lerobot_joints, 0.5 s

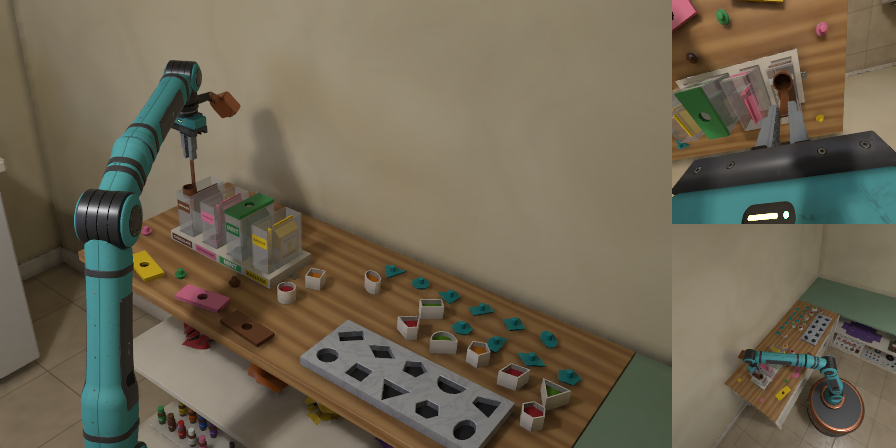R joints -52 12 69 0 99 31, 495 552 270, 0 0 -100, -35 94 0, 13. Base. Camera -104 -1220 1103, 45 74 -50, 86 -51 2
{"j1.pos": -51.9, "j2.pos": 11.8, "j3.pos": 68.8, "j4.pos": -0.2, "j5.pos": 99.4, "j6.pos": 31.5, "grip.pos": 12, "forward.pos": 0.0, "left.pos": 0.0, "turn_left.pos": 0.0}

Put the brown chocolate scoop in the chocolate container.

{"j1.pos": -52.0, "j2.pos": 10.0, "j3.pos": 80.5, "j4.pos": -0.2, "j5.pos": 89.3, "j6.pos": 31.6, "grip.pos": 9, "forward.pos": 0.0, "left.pos": 0.0, "turn_left.pos": 0.0}
